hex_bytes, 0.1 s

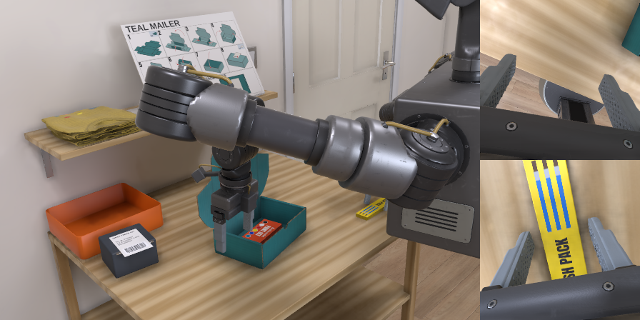R 387 695 1322, -25 94 -24, -68 0 73, 60. L -41 538 907, -7 100 5, 57 0 82, 91. Camera 714, -2 37 93, 100 6 0

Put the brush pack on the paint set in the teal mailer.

8008008008008008007508008008008008008002C7
